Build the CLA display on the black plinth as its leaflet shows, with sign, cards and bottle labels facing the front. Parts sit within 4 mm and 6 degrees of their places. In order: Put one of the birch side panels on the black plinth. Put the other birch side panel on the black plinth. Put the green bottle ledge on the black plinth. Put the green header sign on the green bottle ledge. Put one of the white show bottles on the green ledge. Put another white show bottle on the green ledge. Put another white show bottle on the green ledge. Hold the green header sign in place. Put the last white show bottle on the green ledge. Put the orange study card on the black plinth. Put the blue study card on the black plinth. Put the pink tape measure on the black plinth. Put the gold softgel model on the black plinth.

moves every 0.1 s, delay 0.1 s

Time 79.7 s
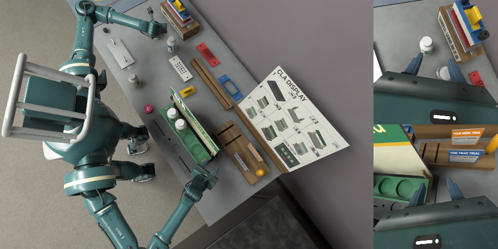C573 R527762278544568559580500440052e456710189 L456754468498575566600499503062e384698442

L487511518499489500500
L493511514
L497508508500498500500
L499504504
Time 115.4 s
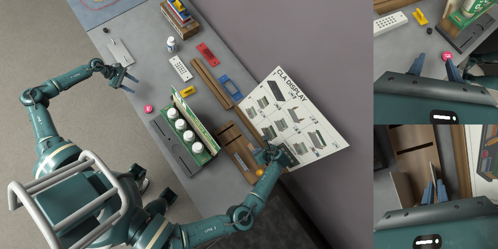C573 R583778296480593531583500555006e545713225 L428763380572566479472501404052e337708340

hold
hold
hold
R500490500
R500480499
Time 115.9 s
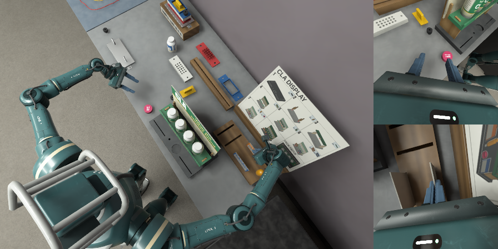C573 R583778297480593531583500555002e545713225 L428763380572566479472501404052e337708340

R496472495
R489471489
R482466482499500500500
R475463476498499500500
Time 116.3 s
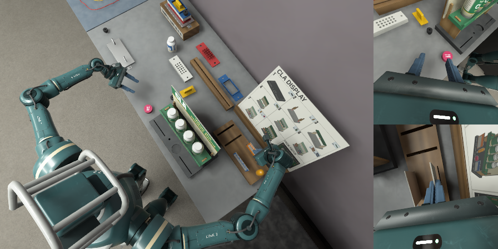C573 R580766294481593530583499555002e547709218 L428763380572566479472501404052e337708340

R471461472498499499500
R470461471e501483458
R470461471498499500500e499483464
R470462472
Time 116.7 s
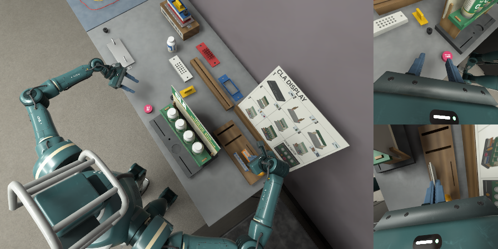C573 R568750283482594529583499556002e548702201 L428763380572566479472501404052e337708340

R468462474498499500500
R465462477498499500500
R461463483
R457465490
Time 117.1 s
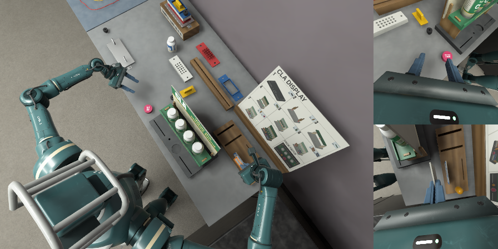C573 R554735273483595526582499557002e546697188 L428763380572566479472501404052e337708340

R454468499
R452472507500500501500
R450476515501500502500
R450479519502500502500e503487522
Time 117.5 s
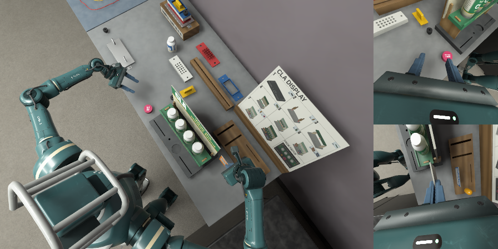C573 R535722273483595526583499557002e546694187 L428763380572566479472501404052e337708339

R450480522502500502500e503485528
R450481522502501502500
R450482523502501502500
R450485523502502502500
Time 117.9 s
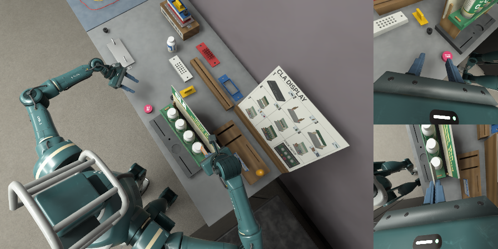C573 R515714283481594529583500556002e547689198 L428763380572567479472501404052e337708339

R450489524502502501500
R449494524501503501500
R450500524501504500500
R451506525500506500500e487484545
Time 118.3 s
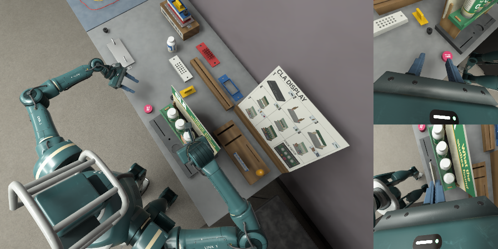C573 R494710293481593531585500553002e546684215 L428763380572567479472501404052e337708339

R451512525500507500500
R453516524499507500500
R454519524499507500500
R456522525499507500500
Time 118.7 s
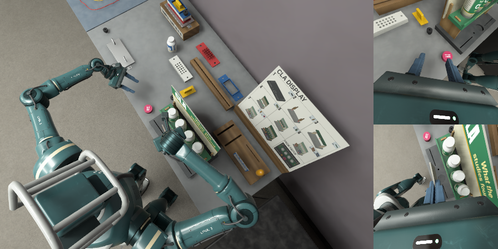C573 R474715303484594532590500544002e540678235 L428763380572567479472501404052e337708339

R459527525499506499500
R464532526500504499500
R471539527500501500500
R480544527500498501500
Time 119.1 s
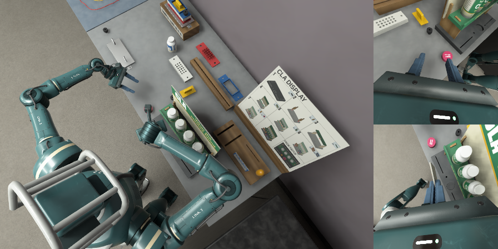C573 R458727314488594531593500538002e528678254 L428763380572567479472501404052e337708339

R490548526501494501500
R498550525502492501500e494527512
R504551524502490501500e498529507
R507551522501489500500
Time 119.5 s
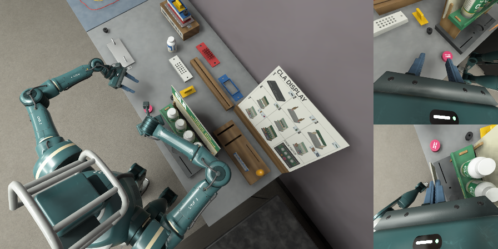C573 R454747325484594531589500545002e523688263 L428763380572567479472501404052e337708339

R508547519501490500500
R507541516501492501500 L500500500
R505529510501495501500
R503518505501497500500
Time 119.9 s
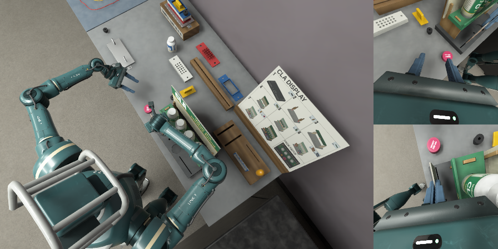C573 R456765332479593529582501557002e522700265 L428763380572567479472501404052e337708340

R501508502
R501503501
hold
hold
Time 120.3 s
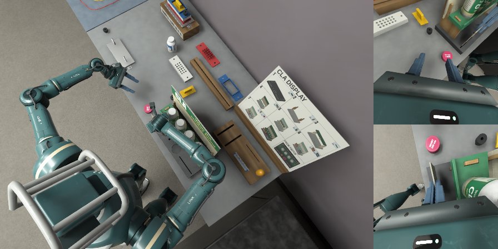C573 R457768333479593530581500558002e521703265 L428763380572566479472501404052e337708339

R500506499
R500512498
R499514498
R500513499
